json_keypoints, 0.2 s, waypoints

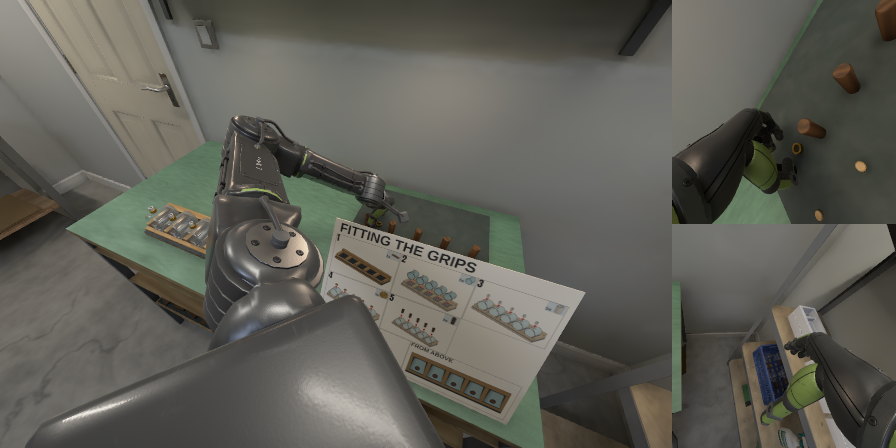R 506 -189 505, 0 0 -100, 100 0 0, 96, tips 15 -12 123, 21 106 124, 4 106 125, -13 107 122, -28 104 102. L 415 549 37, -8 19 -98, -91 -41 -1, 17, tips 17 -24 107, 18 -69 108, 6 -44 74, -10 -40 66, -22 -39 60. Base. Head 66 46. Camera 55 75 615, 28 63 -72, 91 -41 0
{"right": {"points": [506.6, -189.2, 624.8, 448.3, -189.3, 504.9, 564.3, -189.3, 504.6], "thumb": [14.9, -12.0, 123.1], "index": [21.1, 105.7, 124.2], "middle": [3.9, 106.3, 125.3], "ring": [-12.5, 106.7, 121.6], "little": [-28.1, 104.4, 102.2]}, "left": {"points": [424.8, 526.8, 154.4, 398.2, 541.8, 36.8, 432.3, 557.2, 37.0], "thumb": [17.2, -24.1, 106.9], "index": [17.6, -69.5, 108.0], "middle": [6.5, -43.6, 74.4], "ring": [-10.0, -40.1, 65.8], "little": [-21.6, -38.8, 59.9]}, "base": [0.0, 0.0, 0.000], "head": [1.152, 0.804]}

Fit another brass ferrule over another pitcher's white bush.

{"right": {"points": [506.5, -189.4, 624.8, 448.3, -189.4, 504.9, 564.3, -189.4, 504.7]}, "left": {"points": [426.6, 525.0, 141.8, 400.1, 540.0, 24.3, 434.1, 555.4, 24.5], "thumb": [17.4, -23.7, 106.7], "middle": [6.5, -43.6, 74.5], "ring": [-10.1, -40.0, 65.8], "little": [-21.3, -38.8, 59.9]}, "base": [0.1, 0.0, 0.000], "head": [1.150, 0.803]}
